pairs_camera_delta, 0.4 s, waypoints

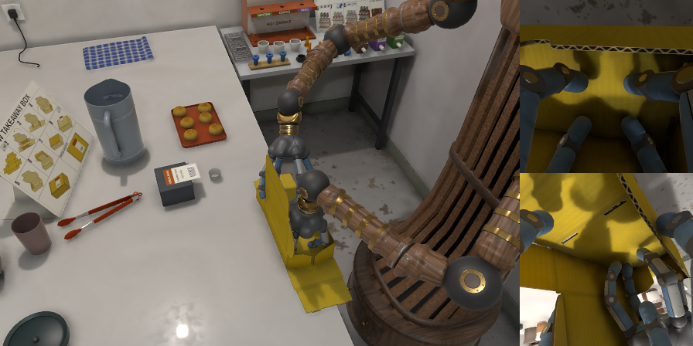R 90 57 1380, -1 99 10, 39 10 -92, 140, tips 0 -85 185, 82 -1 185, 0 75 186, -86 1 184. L 121 199 1320, -6 59 80, 87 42 -25, 58, tips 0 38 178, 40 0 179, 0 -39 179, -39 0 179. Base. Camera 1836, 0 -72 -69

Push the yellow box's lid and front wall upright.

R: position x=-1 y=+5 z=-1 rotation rx=-0.7 ry=+0.9 rz=-0.6 grip=+7 thumb thumb_x=+0 thumb_y=-17 thumb_z=-4 index index_x=+12 index_y=+0 index_z=-7 middle middle_x=+0 middle_y=+19 middle_z=-7 ring ring_x=-8 ring_y=-1 ring_z=-6 | L: position x=+0 y=+9 z=+10 rotation rx=+1.4 ry=-0.5 rz=+0.6 grip=+19 thumb thumb_x=+0 thumb_y=+17 thumb_z=+6 index index_x=+1 index_y=+0 index_z=+0 middle middle_x=+0 middle_y=-1 middle_z=+0 ring ring_x=-6 ring_y=-1 ring_z=+2 | base forward=+1 left=+0 turn_left=+0.0
